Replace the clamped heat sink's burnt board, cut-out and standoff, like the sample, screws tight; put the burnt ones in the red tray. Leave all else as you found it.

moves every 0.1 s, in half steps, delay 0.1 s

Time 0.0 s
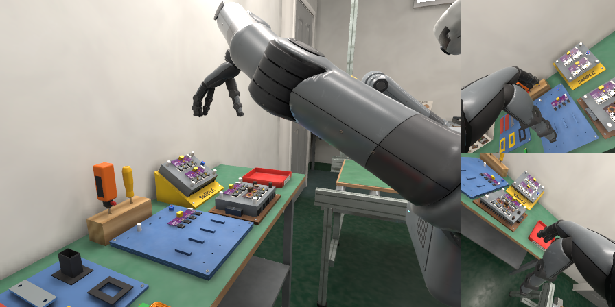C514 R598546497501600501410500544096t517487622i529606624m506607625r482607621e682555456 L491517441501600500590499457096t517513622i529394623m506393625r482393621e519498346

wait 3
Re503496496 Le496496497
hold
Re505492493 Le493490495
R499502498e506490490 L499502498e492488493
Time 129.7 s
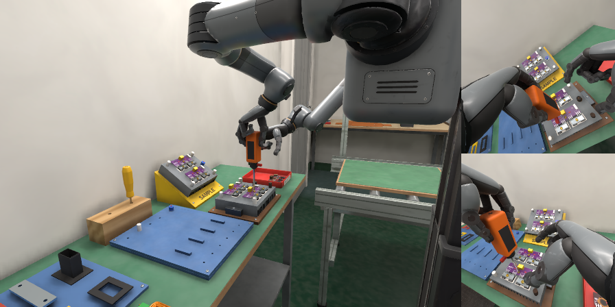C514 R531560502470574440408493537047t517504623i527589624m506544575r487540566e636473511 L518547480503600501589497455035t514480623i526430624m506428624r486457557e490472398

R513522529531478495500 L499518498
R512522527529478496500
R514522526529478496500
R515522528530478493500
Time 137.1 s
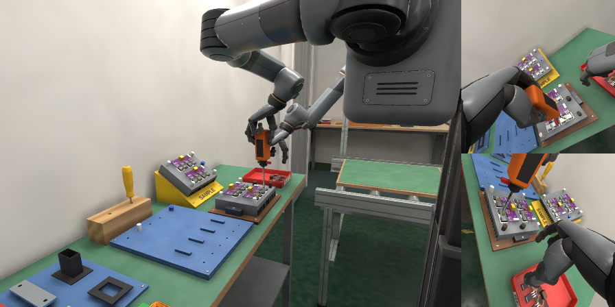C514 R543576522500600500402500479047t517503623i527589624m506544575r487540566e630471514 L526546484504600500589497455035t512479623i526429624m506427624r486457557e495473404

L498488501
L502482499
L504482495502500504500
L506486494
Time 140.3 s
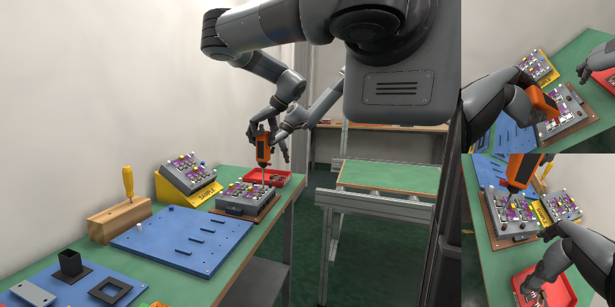C514 R543576523500600500402500479096t517488622i529605624m506606624r487540566e630471514 L527547484502600501589499455035t513479623i526429624m506427624r486457557e496473405

L500514500
L501516497
hold
hold
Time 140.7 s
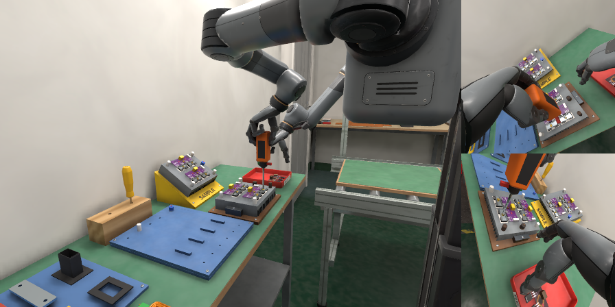C514 R543576522500600500402500479096t517488622i529605624m506607624r487540566e630471514 L527547484502600501590499456035t518480623i526428624m506428624r486457557e496473405

L500516500t503449475m500524490
hold
L501518502t498448474m500521491
hold
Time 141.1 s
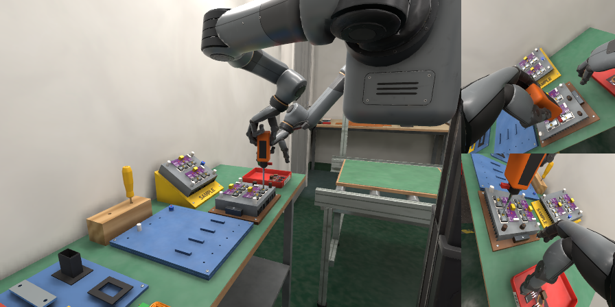C514 R543576522500600500402500479096t517488622i529605624m506607624r487540566e629471514 L527548484502600501590499457034t522480624i526428624m506431624r486457557e496473405

Lt502448475m500523490
hold
hold
hold
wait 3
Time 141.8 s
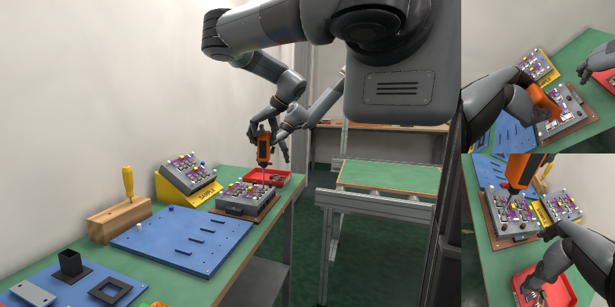C514 R543576522500600500402500479096t517488622i529605624m506607624r487540566e630471514 L527548484502600501590499456034t523480624i526428624m506431624r486457557e496473405

hold
hold
hold
L499508498498494501500
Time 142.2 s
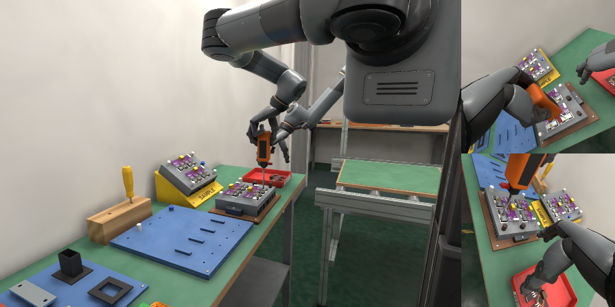C514 R543576522500600500402500479096t517488622i529605624m506607624r487540566e630471514 L527548484502600502590499456034t523480624i526428624m506430624r486457557e496473405

L499498498500486500500
L500492500500480500500
L500486500500476500500
L502484499500476500500e513504511
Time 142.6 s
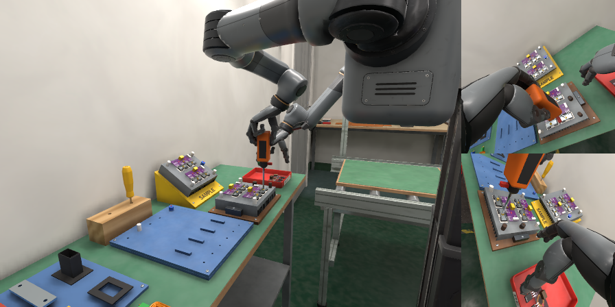C514 R543576523500600500402500479096t517488622i529605624m506607624r487540566e630471514 L527547484502600501594499465035t520480624i526428624m506429624r486457557e497473406

L503486496500478500500e512508510
L499486494t506448474m500526488
L495484491500500500500
L485488476500512500500
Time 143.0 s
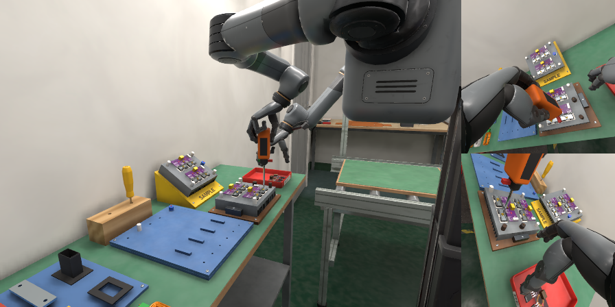C514 R543576523500600500402500479096t517488622i529605624m506607624r487540566e629470514 L527544483502600501598499479035t519480623i526428624m506429624r486457557e499474408

L479494461500522500500t507448475
L475498450502528499500
L474498448502528499500
L480498458499520498500
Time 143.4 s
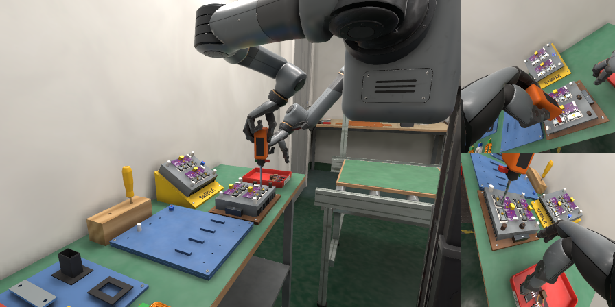C514 R543576523500600500402500479096t517488622i529605624m506607624r487540566e629470514 L523543476502600502594499465035t520480624i526428624m506429624r486457557e491471400

L490498476497512499500
L495502491t507448474
L500504500500502500500
L500504500
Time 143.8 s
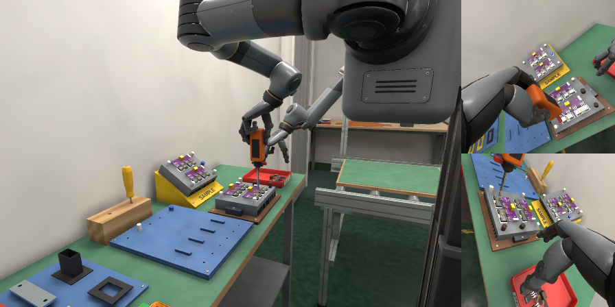C514 R543576523500600500402500479096t517488622i529605624m506607624r487540566e629470514 L520543470502600501590498455035t520480624i526428624m506429624r486457557e486469393

hold
hold
hold
hold
